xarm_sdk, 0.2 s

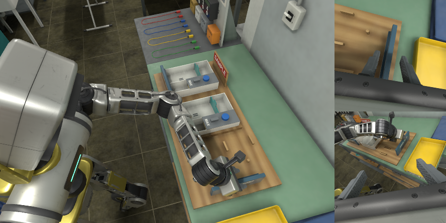R 344 -196 1137, 38 76 -53, 86 -50 -9, 110. L 576 83 919, 60 21 -77, 34 -94 0, 45. Base. Camera 410 -185 1677, -12 57 -81, 99 10 -7
right.set_servo_cartesian([343.9, -195.8, 1137.5, -170.2, -57.4, 51.9])
right.set_gripper_position(850)
left.set_servo_cartesian([576.4, 82.8, 918.7, 179.7, -39.4, 19.9])
left.set_gripper_position(348)
base.move(0.0, 0.0, 0.0)

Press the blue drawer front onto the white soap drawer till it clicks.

right.set_servo_cartesian([343.9, -195.6, 1137.6, -170.2, -57.4, 51.8])
left.set_servo_cartesian([577.0, 80.6, 918.7, 179.7, -39.4, 19.9])
base.move(-0.1, 0.0, 0.0)
